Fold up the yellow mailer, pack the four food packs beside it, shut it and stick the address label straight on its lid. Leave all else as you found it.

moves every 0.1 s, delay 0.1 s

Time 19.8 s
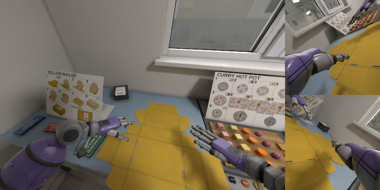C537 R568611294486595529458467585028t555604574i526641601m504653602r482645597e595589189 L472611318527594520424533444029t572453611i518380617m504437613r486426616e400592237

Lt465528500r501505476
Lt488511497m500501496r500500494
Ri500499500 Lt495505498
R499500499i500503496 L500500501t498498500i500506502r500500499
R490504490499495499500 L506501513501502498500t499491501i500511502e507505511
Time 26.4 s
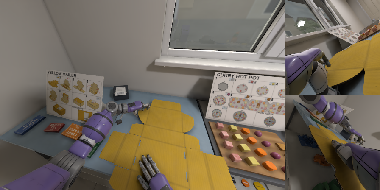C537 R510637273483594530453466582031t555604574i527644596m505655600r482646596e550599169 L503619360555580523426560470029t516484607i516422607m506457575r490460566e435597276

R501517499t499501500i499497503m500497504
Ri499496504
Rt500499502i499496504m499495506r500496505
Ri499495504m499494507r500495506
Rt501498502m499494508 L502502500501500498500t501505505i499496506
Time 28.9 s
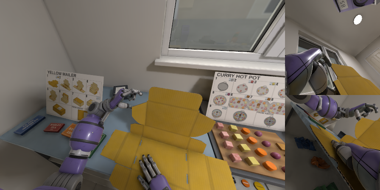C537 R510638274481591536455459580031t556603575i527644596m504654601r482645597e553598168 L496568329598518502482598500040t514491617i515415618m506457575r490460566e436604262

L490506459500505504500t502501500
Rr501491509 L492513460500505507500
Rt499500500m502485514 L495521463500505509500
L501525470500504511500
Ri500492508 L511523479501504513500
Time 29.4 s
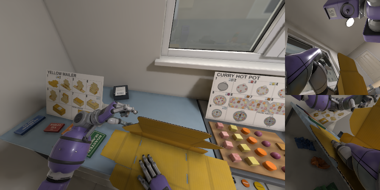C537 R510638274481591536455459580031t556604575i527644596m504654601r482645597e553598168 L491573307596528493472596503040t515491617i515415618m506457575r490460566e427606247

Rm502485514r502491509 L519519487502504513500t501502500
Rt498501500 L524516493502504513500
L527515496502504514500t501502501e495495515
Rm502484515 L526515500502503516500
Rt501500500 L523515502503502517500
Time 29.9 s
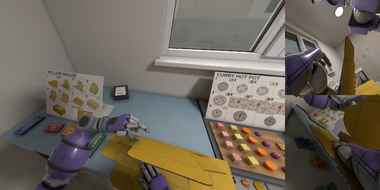C537 R510638274481591536455459580030t554604575i527644596m504654601r482645597e553598168 L501584299585551487450586509041t515492617i515415618m506457575r490460566e423605247

L521515503503502518500t501500500
Ri499492508r501491509 L520515504503502518500
Rt502500500 L519516504503502518500
L518516505504502518500
L516517506504502519500
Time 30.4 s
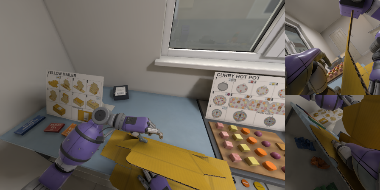C537 R510638274481591536455459580030t555604575i527644596m504654601r482645597e553598168 L511594300563577487425564516041t516492617i515415618m506457575r490460566e423601260

Rt499500500 L514517506504501518500
Rt501500500 L514518506504501518500t500501500
Rt499500500m502483515 L514518506505501518500
Ri499492509 L513518506505501517500
L511519504504501517500
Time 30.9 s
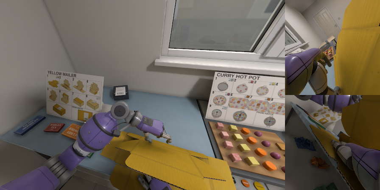C537 R510638274481591536455459580030t556604574i527644596m504654601r482645597e553598168 L518604303532594493408533522041t515492617i515415618m506457575r490460566e429596274

L508520498504503517500
Rm502483516 L504520493504504516500
Ri499493508 L501518491503503511500
L499517492502502507500
Ri499492508 L499514494t505501501
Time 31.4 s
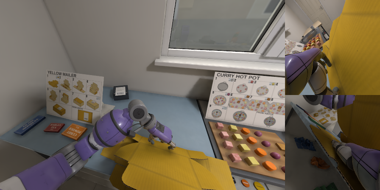C537 R510638274481591536455459579030t555604574i527644597m504654601r482645598e553598169 L521613303503600500404503528040t511491616i515415618m506457575r490460566e437593281

Ri499489510r502492509 L498508498499500499500t507501501
Ri499490510 L497497506497498494500
Ri499492507 L494484511495497488500t508501500
Rr501493508 L489472507494498483500t508502500
L485466503493499483500t505501500e484502490
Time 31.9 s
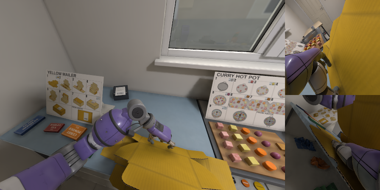C537 R510638274481591536455459579030t555604574i527643597m504654602r483645598e553598168 L520611304508600498404508527040t515491617i515415618m506457575r490460566e435593281

Ri499491509r501492508 L482470507488499487500e489499497
Ri499493508r501492509 L481477514484500491500t500501500e494495504
Rr501493507 L480480519482501494500t499500500
Ri499491509r501494506 L480483520481501495500t498500500
Ri499492508m502482516r501493507 L482484521481500496500t498500500
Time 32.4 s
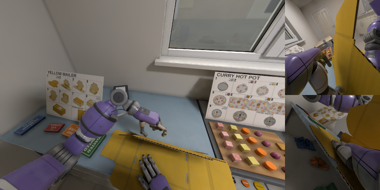C537 R510638274481591536455459580030t555604574i527644596m504654602r482645598e553598168 L512596308529593477408534521041t518492617i515415618m506457575r490460566e430591281

Rr501493507 L485485523483499496500t498500500
L490487526486498496500
L494490528488497496500
Ri499492509r501493507 L498493526489496497500
L499495524491496498500
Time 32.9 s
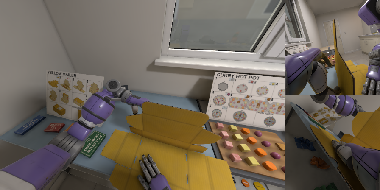C537 R510638274481591536455459580030t555604574i527643597m504654602r482645598e553598168 L505588320537579452411546507041t515491617i515415618m506457575r490460566e433586288

L500498521493497498500
Ri499492508 L501501518494498498500
Rr501493506 L501501517494498498500
L501501516
L501502514502498499500
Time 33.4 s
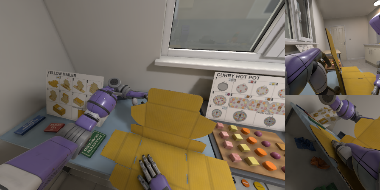C537 R510638274481591536455459579030t555604574i527644597m504654602r482644598e553598168 L505586330543570443413550496041t515491617i515415618m506457575r490460566e439581294

Rr501492508 L500503512507498500500
L499505511512498500500
Rm502482515 L494505511515497501500
L481505513513496502500
L469505514509496503500
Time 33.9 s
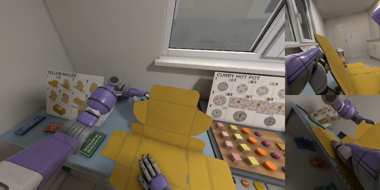C537 R510638274481591536455459579030t555604574i527643597m504653602r482644598e553598169 L505588337545577455414550500041t515491617i515415618m506457575r490460566e438579295

Rm502482516 L464505513506496503500
Rm502481516r501492509 L468505511505496503500
L481503507
Rr501492508
Ri499492508m503480517r501493507
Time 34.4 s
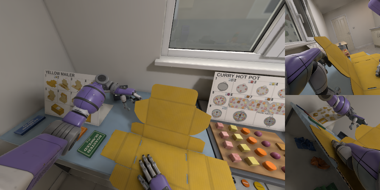C537 R510638275481591536455459579029t555604574i527643597m504653602r482644598e553598169 L489590343544584468411546500041t515491617i515415618m506457575r490460566e430578294

hold
Rr501494507
hold
L501501501
Rr501494506
Rr501495506
hold
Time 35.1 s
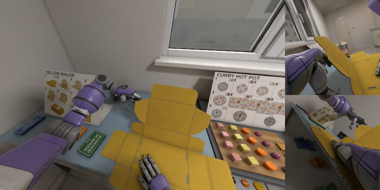C537 R510638275481591536455459579029t555604574i527643597m504653602r482645598e553598168 L489590344544584468411546500041t515491617i515415618m506457575r490460566e430578294

Rm502480518r501493507
Rr501490509
Rm502481518r501494505 L489502505501499501500
Rm502481517 L474504510503497502500
Ri499493507 L475503509504497502500
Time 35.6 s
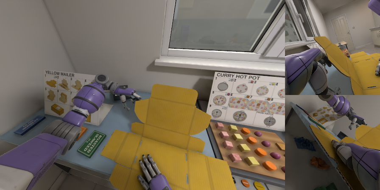C537 R510638275481591537455459579029t555604574i527643597m504653602r483644598e553598168 L488591344543584468411546500041t515491617i515415618m506457575r490460566e429577294

Rm502482516r501494506 L487502505
hold
Rr501493507
Rr501493507
R501516494 L499497495
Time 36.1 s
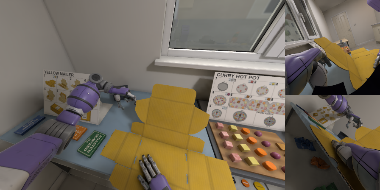C537 R510638274481591536455459579030t555604574i527644596m504654602r482644597e553598169 L481591347543586472410544499041t515491617i515415618m506457575r490460566e426576294

R500516492 L497491487
R500516487491497495500i499492508 L495488481500499500500i500499500
R499516482m503482516 L494488478
R498516478491496496500i500492509r502493508 L493490477499497499500
R498516476491496496500 L492492476499494499500
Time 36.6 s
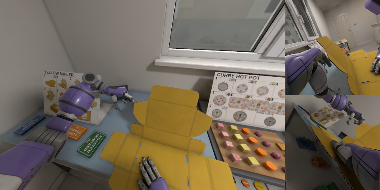C537 R510638272481591536454460579030t555604574i525644596m503654601r482645597e553596166 L479587339543586473410544498041t515491617i515415618m506457575r490460566e420579288

R497516475492495496500t501500500i501491509m505481517 L491494475499492500500e473508472
R497516474492495496500m505480517r502493508 L490494474500492500500
R497516476492495495500t500501500i502491509r503493508 L490494474500493499500
R498516478492495495500i502491510m505480517 L491494475499493499500
R498516481m505479518 L491494475499493500500
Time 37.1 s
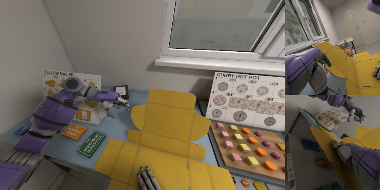C537 R508638262480591535452460578030t556604574i525644596m503654601r482646597e557591160 L474583324547586480412544485041t515491617i515414618m506457575r490460566e407583273

R498516484i502490510r503494507 L491494474500494500500
R499516488t501499500i502491509m505479518 L493495481500496500500
Ri503491509m506479519
R500511492t501500500i503490510r503493507 L500500500
R500504492492496495500i503489511m506478519
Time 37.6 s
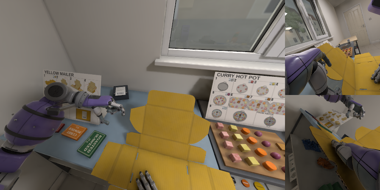C537 R508638259479591535451460577031t556604574i526644596m504654601r482646597e559588158 L471580315548586484413544477041t515491617i515414618m506457575r490460566e400584262

R500498493t499500500
R500494495t499500500i501492508m504480516r501494505
R500488497
R500480497i499495504m502485512r499502498e498501501
R500482498i499504496m501493506r498506494e501501501
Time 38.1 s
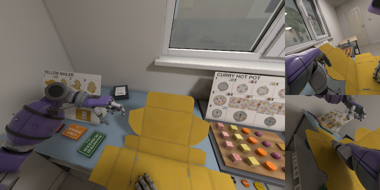C537 R508632257481594530448465578018t555604574i529634606m508639615r485637604e557587156 L471580315548586483413544478041t515491617i515414618m506457575r490460566e400584262

Ri498507493m498505496r498506494e500501502
Ri499509491m496516487r499504496
Ri499506494m496516485
Rm498512489
hold
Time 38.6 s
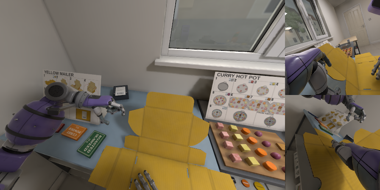C537 R508629257482594528447467578028t556604574i527643597m505650606r483645597e558588157 L471580315548586483413544478041t515491617i515414618m506457575r490460566e400584262

hold
L499501499
hold
Rm500500499 L500500500
hold
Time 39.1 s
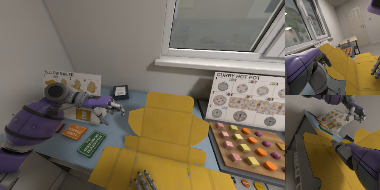C537 R508629257482594528447467578030t555604574i527644597m505653602r483645597e558588157 L471580315548586483413544478041t515491617i515414618m506457575r490460566e400584262

hold
R500499500 L500499500
R500494500e506497503 L500494500e499494499
R500486501e511491505 L500485500e498485498
R500479502e511485505 L500478500501499499500e498477499
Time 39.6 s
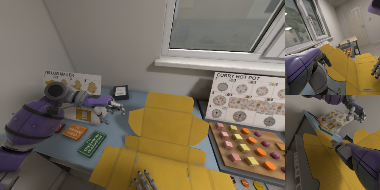C537 R508628257482594528447467578030t555604574i527644597m505653601r483645597e559589157 L471580316548586483413544478041t515491617i515414618m506457575r490460566e400585262

R500474502501500500500e510482504 L500473500e498474500
R500473501e509482503 L500473500500500500500e499474501
R500476500e507482503 L500475500e500475501
R500479500500500500500e506482503 L500479500e501477499
R500480500e506482503 L500480500e501477498
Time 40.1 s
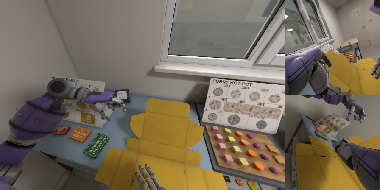C537 R509627261482594529447466578030t555604574i527644597m505653601r483645597e564591163 L472578319549586484413545478041t515491617i515414618m506457575r490460566e400582266

R500480500e507482503 L500480500e501477497
R500481499e507482503 L500482500e502477496
R500485498499500500500e508481503 L500487500e503479495
R499493497e507485503 L500495500499500500500e503485494
R500500498499500500500 L500502500
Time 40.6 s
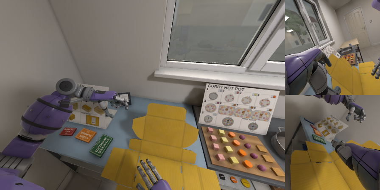C537 R510630267482594528447467578030t555604574i527644597m505653601r483645597e569596171 L473582326549586484414545478041t515491617i515414618m506457575r490460566e402585271

hold
hold
R500499500500500500500
hold
B496499500
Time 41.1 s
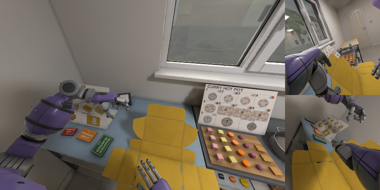C537 R511632267482595527447467578030t555604574i527644597m505653601r483645597e571595172 L473584326549586483414545477041t515491617i515414618m506457575r490460566e403584270

B485496501
R500499499 B470492503
B457489505
B447487505
B446487505
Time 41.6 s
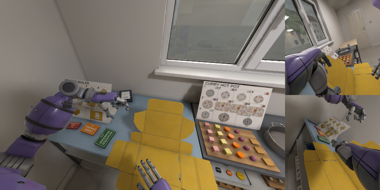C537 R510632267482595527447468578030t555604574i527644597m505653601r483645597e571595175 L473584326549586483414545477041t515491617i515414618m506457575r490460566e403584273

B451489504
R500500503 B460491504
B475494503
L500501502 B490497501
hold
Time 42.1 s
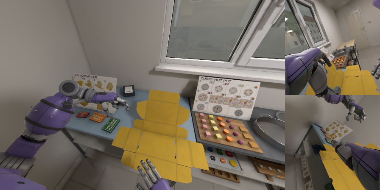C537 R511632268482594528447467578030t555604574i527644597m505653601r483645597e571595174 L474583326549586484414545477041t515491617i515414618m506457575r490460566e403584272

hold
hold
hold
hold
hold
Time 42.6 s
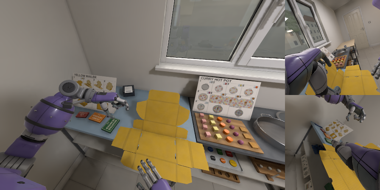C537 R510632267482595527447467578030t555604574i527644597m505653601r483645597e571595172 L473583326549586483414545477041t515491617i515414618m506457575r490460566e403584270

hold
Lt500501501i500499501m500500501
Lt500506504i501494505m499498513r500501506
Lt500512506i503486506m498485535r499496530
Lt499517505i505484505m498455547r498475550
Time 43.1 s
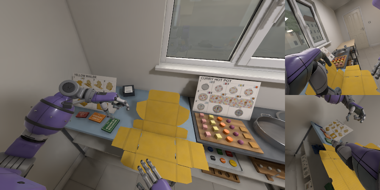C537 R510632267482595527447467578030t555604574i527644597m505653601r483645597e571595172 L473583326549586483414545477047t515495620i515410622m506457583r490461570e403584270

Lt497513502i505488501m499447535r495438547
Lt502507500m500455515r496438525
Lt501504500m500476502r500464505
Lm500489500r502486498
Lr502494499
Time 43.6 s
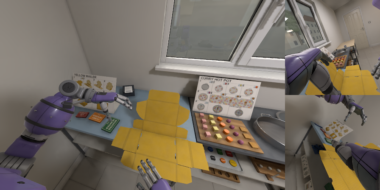C537 R510632267482595527447467578030t555604574i527644597m505653601r483645597e571595172 L473583326549586483414545477096t515512623i521395624m504397626r486399623e403584270

Rt500500501i500498502m500499502
Rt501495507i501492509m499478517r500490509
Rt496488514i502482516m500421521r503448524
Rt488482517i503478517m501392483r506404502
Rt478480513i501476515m501416445r507407454
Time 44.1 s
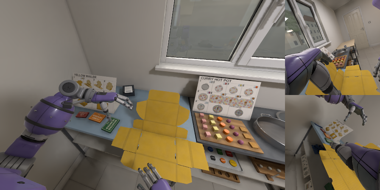C537 R510632267482595527447467578005t553596585i528631609m504600626r484612618e571595172 L473583326549586483414545477096t515512623i521395624m504394626r488393622e403584270

Rt481487507m501464446r505446442
Rt490492502r502488462
Rt498497500i500496502m500500493
Rt500497501m500501495r500501494
R507506503502503501500t500498500 L508510501502502503500t500495501i500510501m500505499r500506500
